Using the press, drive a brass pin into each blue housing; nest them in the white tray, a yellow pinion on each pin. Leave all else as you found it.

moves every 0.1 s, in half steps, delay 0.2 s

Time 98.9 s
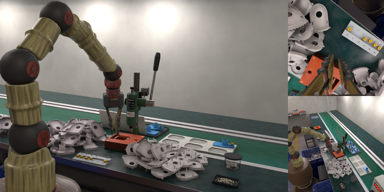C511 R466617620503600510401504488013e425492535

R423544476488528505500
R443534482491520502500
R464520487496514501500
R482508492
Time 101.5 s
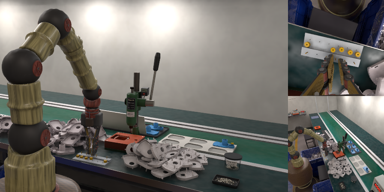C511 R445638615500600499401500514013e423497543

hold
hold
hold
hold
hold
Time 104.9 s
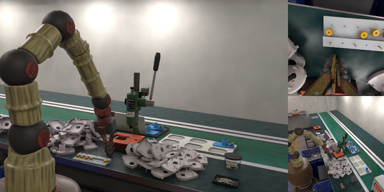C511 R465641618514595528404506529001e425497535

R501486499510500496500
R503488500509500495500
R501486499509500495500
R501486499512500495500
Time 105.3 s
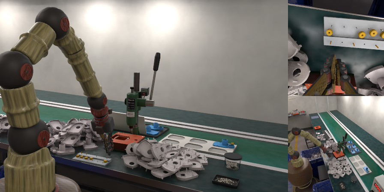C511 R465638618517592535405507529001e423496531

R501486499512500495500
R501488499510500496500
R503488497510500496500
R503486497510500496500
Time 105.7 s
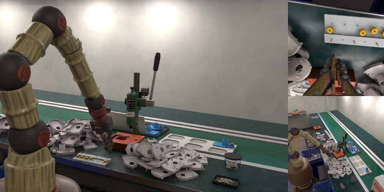C511 R465635618521589542405508530001e421496527

R503484497510500496500
R501486499509500495500
R503490500509500495500
R506492503509500495500
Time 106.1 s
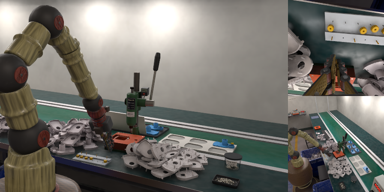C511 R466633618523584548405509531001e420495524

R507492505509502495500
R507492505509502495500
R506494503509502495500
R507494502507502496500
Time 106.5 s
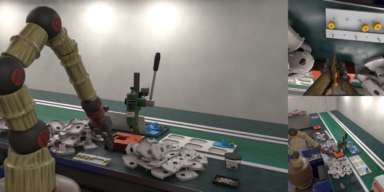C511 R467632620526581553406510531001e419497521

R508494503507500496500
R507492505507500496500
R506492503507500496500
R506492503509502498500
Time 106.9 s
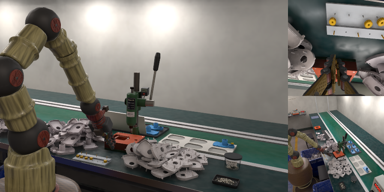C511 R468631621528577557406511532001e419498521

R507492505510500496500
R507494505510500496500
R503492506509500498500
R498490507509500498500
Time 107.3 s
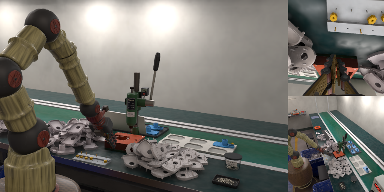C511 R469630622531573562406512533001e419499521

R498490507507500496500
R504494504507504493500
R521490514518506487500
R537482531538508476500
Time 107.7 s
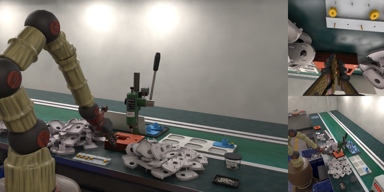C511 R469629624534568565407513535001e418500521

R549478550555508468500
R550482560561508466500
R546494564556506470500
R537506561551502475500
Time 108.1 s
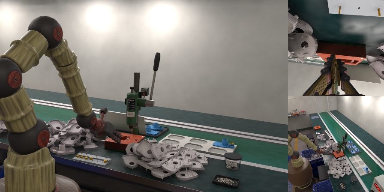C511 R478626633548538579412518545001e423510530

R529512549540500479500
R521512538530500486500
R515506525519500491500e524550549
R505502512510500496500e516524532
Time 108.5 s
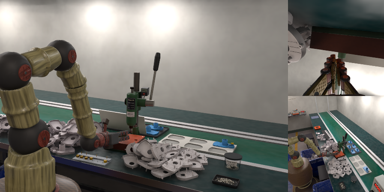C511 R485628643552509585415518550001e429529545

Re508508514
hold
hold
R504500502
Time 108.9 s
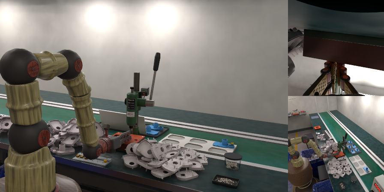C511 R486629645553502585416517552001e431532548

R507504507e508508517
R507504510
R507500510
R505498506
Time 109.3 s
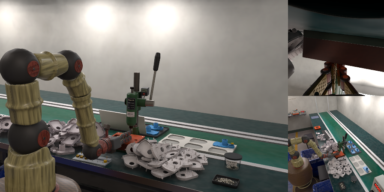C511 R486630646553502585416517552001e432533550

R504494504
R501494501
R500492500
R500492497
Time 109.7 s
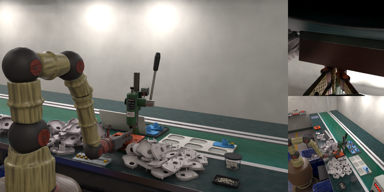C511 R487630648553502585416517551001e432533551

R500490497
hold
hold
hold
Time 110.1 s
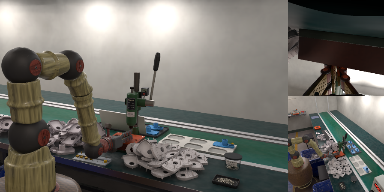C511 R487629648553503585416517551001e432532550

hold
hold
R500494497501500499510
R500494497501500499508
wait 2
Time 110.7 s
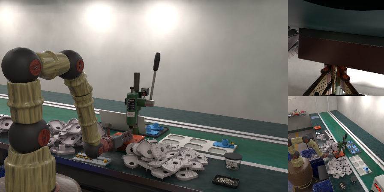C511 R487629648553502585416517551003e432532550

hold
hold
hold
hold
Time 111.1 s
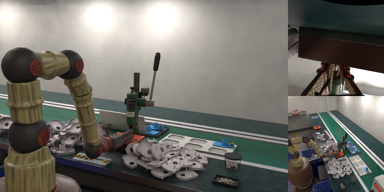C511 R487629648553502585416517552014e432532550

hold
hold
hold
hold
